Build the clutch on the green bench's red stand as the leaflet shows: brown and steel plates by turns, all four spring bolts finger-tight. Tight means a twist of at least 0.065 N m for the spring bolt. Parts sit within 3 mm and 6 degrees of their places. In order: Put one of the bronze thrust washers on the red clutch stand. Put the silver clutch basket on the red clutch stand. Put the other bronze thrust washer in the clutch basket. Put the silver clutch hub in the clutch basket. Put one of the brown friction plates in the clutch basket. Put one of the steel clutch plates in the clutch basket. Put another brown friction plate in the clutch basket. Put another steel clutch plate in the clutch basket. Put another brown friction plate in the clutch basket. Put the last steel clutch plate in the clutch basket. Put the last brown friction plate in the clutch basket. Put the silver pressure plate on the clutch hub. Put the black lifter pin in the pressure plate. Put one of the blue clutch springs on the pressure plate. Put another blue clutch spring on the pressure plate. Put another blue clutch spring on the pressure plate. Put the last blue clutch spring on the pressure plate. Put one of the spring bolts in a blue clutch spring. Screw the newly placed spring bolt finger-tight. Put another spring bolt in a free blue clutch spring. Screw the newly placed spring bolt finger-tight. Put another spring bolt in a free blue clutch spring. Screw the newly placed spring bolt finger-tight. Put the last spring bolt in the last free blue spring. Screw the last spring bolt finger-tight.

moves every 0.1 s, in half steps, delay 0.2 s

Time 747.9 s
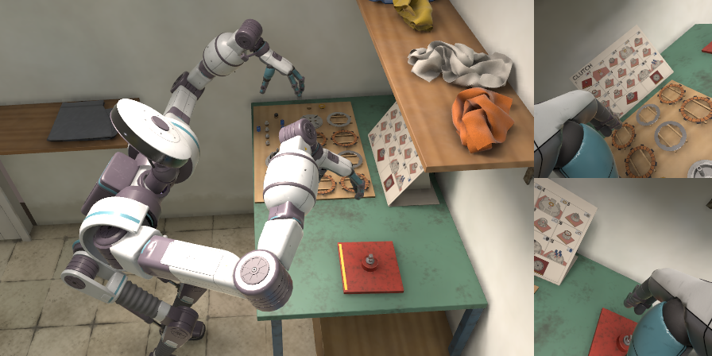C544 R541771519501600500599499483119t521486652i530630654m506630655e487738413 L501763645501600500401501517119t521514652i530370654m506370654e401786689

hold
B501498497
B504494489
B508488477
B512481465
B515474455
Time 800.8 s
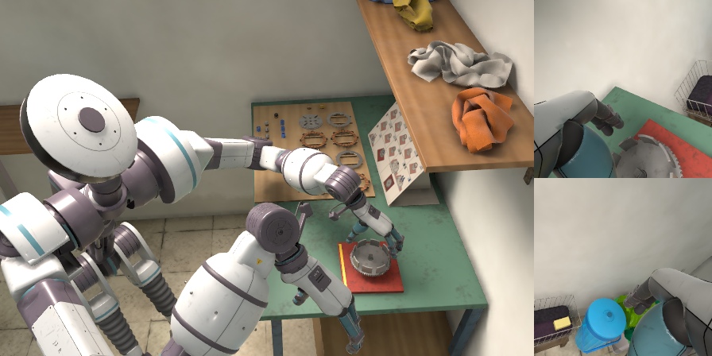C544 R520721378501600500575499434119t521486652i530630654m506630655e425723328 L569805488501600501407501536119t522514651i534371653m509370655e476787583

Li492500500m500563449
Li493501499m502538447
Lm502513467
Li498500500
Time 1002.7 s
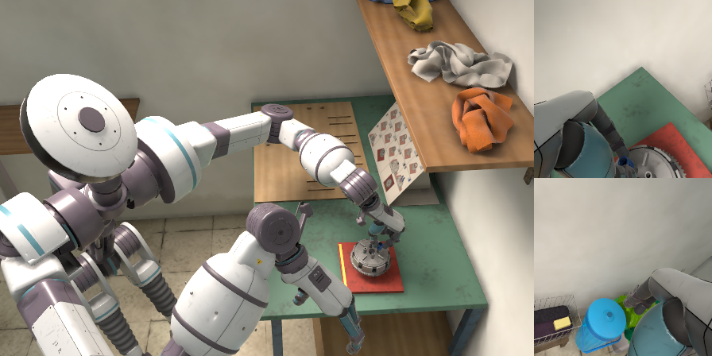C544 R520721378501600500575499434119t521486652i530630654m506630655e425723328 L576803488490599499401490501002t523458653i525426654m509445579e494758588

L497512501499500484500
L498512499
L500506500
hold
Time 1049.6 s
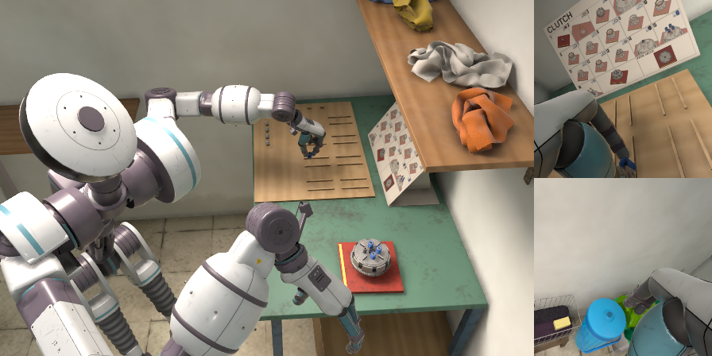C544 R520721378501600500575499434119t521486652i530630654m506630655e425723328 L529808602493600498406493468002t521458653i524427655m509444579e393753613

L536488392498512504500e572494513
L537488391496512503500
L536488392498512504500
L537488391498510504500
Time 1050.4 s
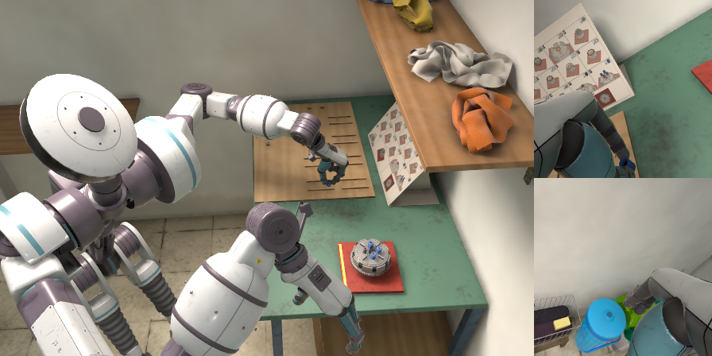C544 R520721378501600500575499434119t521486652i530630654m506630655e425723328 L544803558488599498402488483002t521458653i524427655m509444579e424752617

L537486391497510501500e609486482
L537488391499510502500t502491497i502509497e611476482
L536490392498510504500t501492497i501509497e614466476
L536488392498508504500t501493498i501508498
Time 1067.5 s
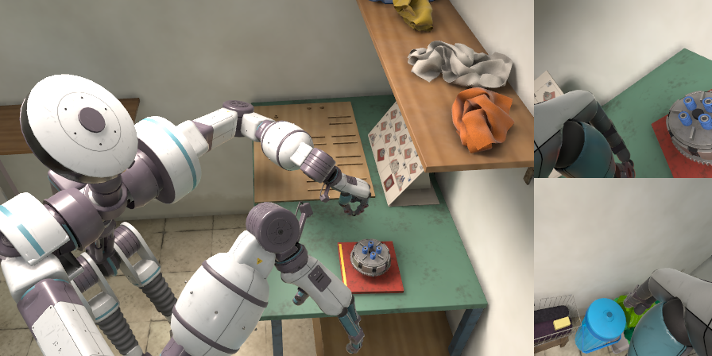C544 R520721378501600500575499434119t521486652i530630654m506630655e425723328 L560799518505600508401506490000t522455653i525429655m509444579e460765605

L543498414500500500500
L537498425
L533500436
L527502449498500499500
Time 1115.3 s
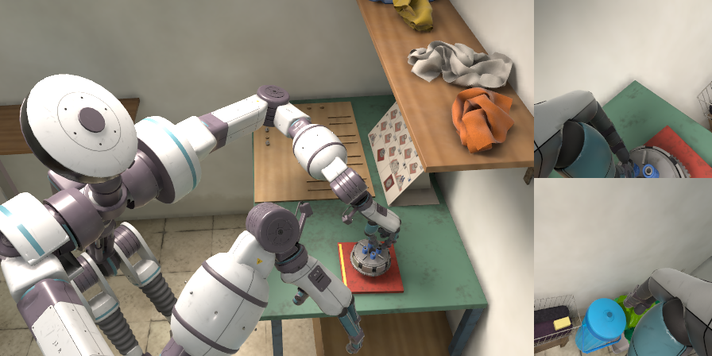C544 R520721378501600500575499434119t521486652i530630654m506630655e425723328 L575804489500600498401500515000t521456652i524430654m509445594e492745595

Lt498487497i504511496
Lt499487498i504511497
Lt500487498i503512497
Lt501487498
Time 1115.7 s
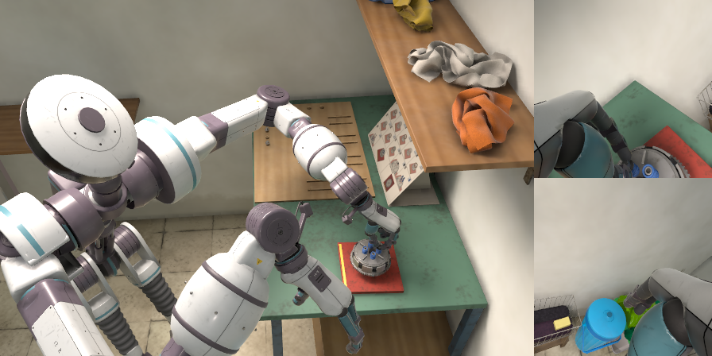C544 R520721378501600500575499434119t521486652i530630654m506630655e425723328 L575804489500600498401500515000t517454652i528431654m509445594e492745595

Lt496498500i502502500
Lt495501500i503499500
Lt495503500i505497500
Lt497504500i502496500
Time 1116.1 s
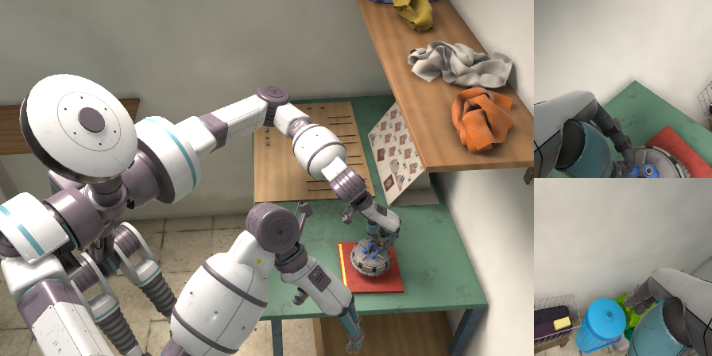C544 R520721378501600500575499434119t521486652i530630654m506630655e425723328 L575804489500600498401500515000t512450653i533434654m509445594e492745595

Lt503507500i497493500
L500500500t510508500i491493500
Lt513507500i488494500
Lt510504500i491498500
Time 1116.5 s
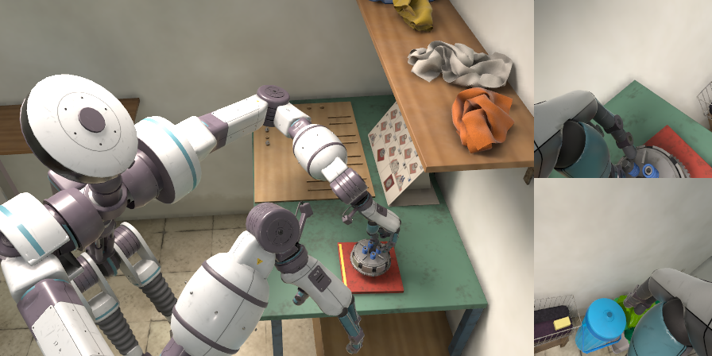C544 R520721378501600500575499434119t521486652i530630654m506630655e425723328 L575804489500600498401500515000t509454653i536430654m509445594e492745595

Lt506497499i496505499
Lt503489498i500511498
Lt502487497i502513497
Lt499489497i502511497
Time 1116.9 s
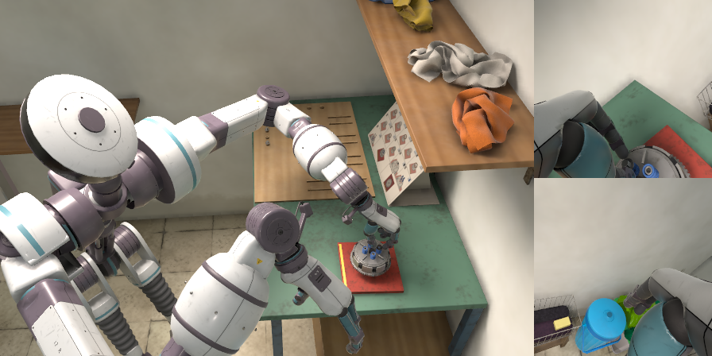C544 R520721378501600500575499434119t521486652i530630654m506630655e425723328 L575804489500600498401500515003t522459652i524426654m509445594e492745595

Lt498490497
Lt498489497i503510497
Lt498488497i503511497
Lt498488497i504511496
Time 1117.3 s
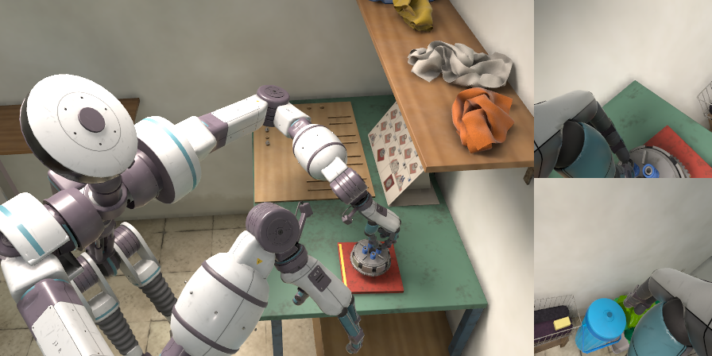C544 R520721378501600500575499434119t521486652i530630654m506630655e425723328 L575804489500600498401500515000t521455652i525430654m509445594e492745595

Lt498487497i503511496
Li503512496
Lt501487498
Lt502488498i501511497
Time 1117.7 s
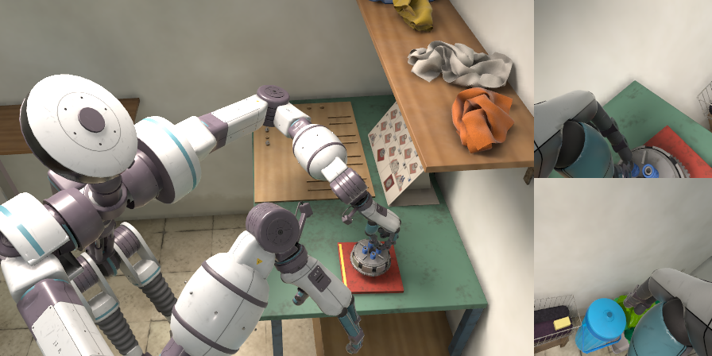C544 R520721378501600500575499434119t521486652i530630654m506630655e425723328 L575804489500600498401500515000t517453652i529431654m509445594e492745595

Lt496499500i503501500
Lt494502500i505498500
Lt495503500i504497500
Lt500506500i499494500
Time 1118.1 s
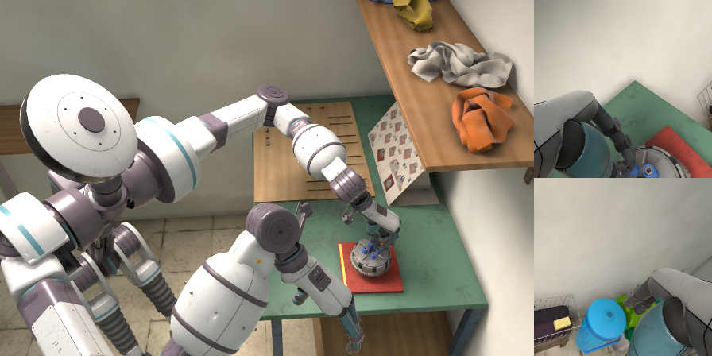C544 R520721378501600500575499434119t521486652i530630654m506630655e425723328 L575804489500600498401500515000t512450652i534434654m509445594e492745595

Lt507508500i493493500
Lt512508500i488493500
Lt512505500i490496500
Lt508500500i495502500
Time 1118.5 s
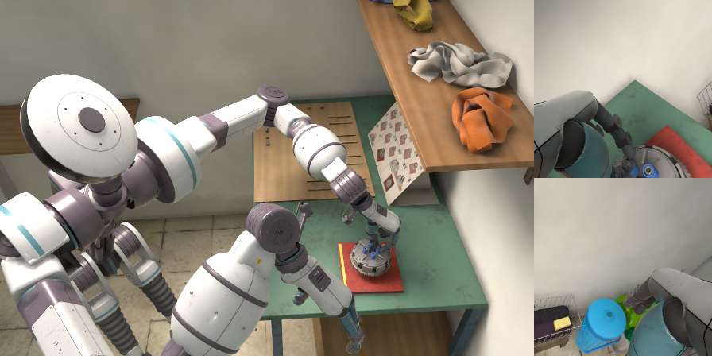C544 R520721378501600500575499434119t521486652i530630654m506630655e425723328 L575804489500600498401500515000t513456652i532427654m509445594e492745595

Lt504492498i499509498
Lt502487497i501513497
Lt499489497i502512497
Li502510497
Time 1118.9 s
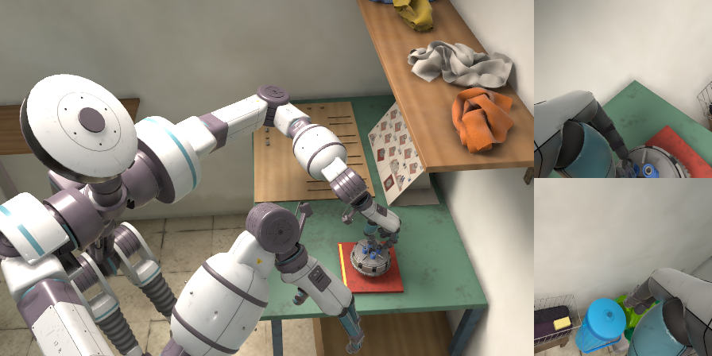C544 R520721378501600500575499434119t521486652i530630654m506630655e425723328 L575804489500600498401500515000t523457652i525428654m509445594e492745595

Lt498489497i502510497
Lt498489498i503510497
Lt498488498i504511497
Lt498487498
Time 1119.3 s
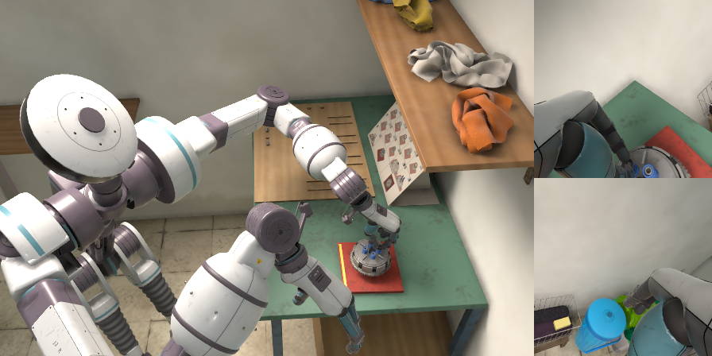C544 R520721378501600500575499434119t521486652i530630654m506630655e425723328 L575804489500600498401500515000t521455652i525430654m509445594e492745595

Lt499487497i503512496
Lt500487497
Lt501487497i501512496
Lt496498500i503502500
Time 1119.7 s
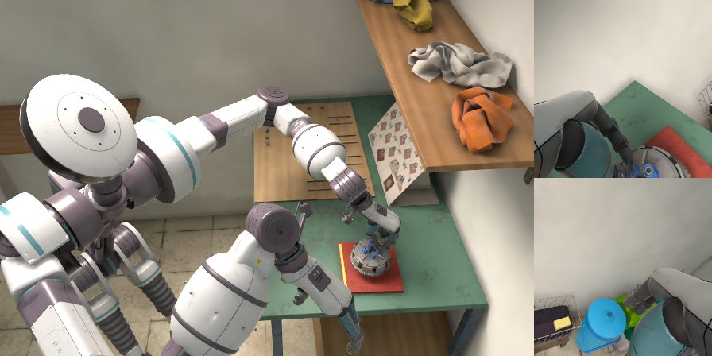C544 R520721378501600500575499434119t521486652i530630654m506630655e425723328 L575804489500600498401500515000t516453653i530431654m509445594e492745595

Lt494501500i504499500
Lt495503500i505498500
Lt498505500i501496500
Lt505507500i496493500
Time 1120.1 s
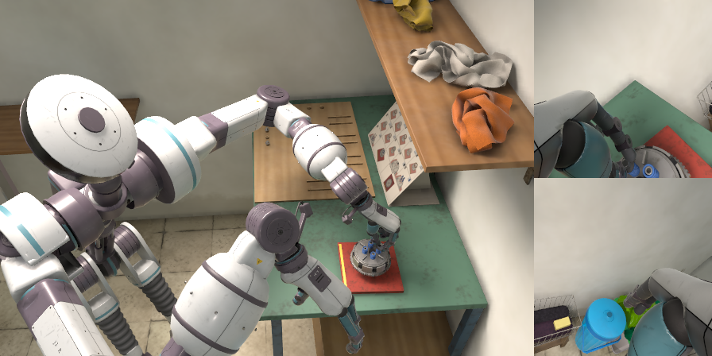C544 R520721378501600500575499434119t521486652i530630654m506630655e425723328 L575804489500600498401500515000t511450652i535434654m509445594e492745595

L500500500t511508500i490492500
Lt513507500i488494500
Lt509502500i492499500
Lt505495499i497506499
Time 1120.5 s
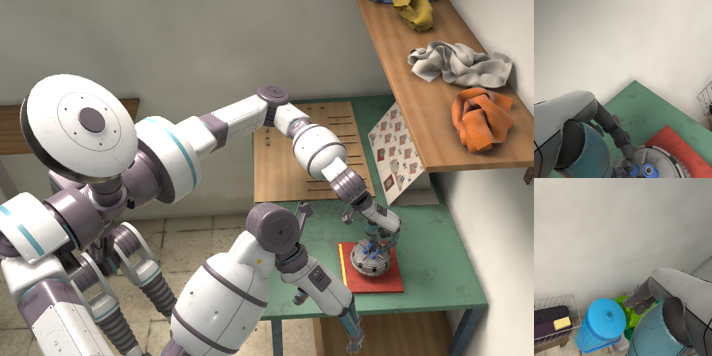C544 R520721378501600500575499434119t521486652i530630654m506630655e425723328 L575804489500600498401500515000t513456652i532427654m509445594e492745595

Lt502488498i501512498
Lt502487497i502513497
Lt499490497
Lt498490497i502510497
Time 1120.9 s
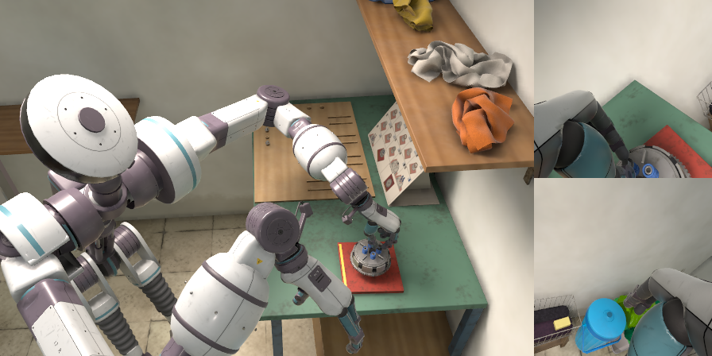C544 R520721378501600500575499434119t521486652i530630654m506630655e425723328 L575804489500600498401500515000t522456652i525429654m509445594e492745595

Lt498489497i503510497
Lt498488497i504511496
Lt498488497
Lt499487497i503512496
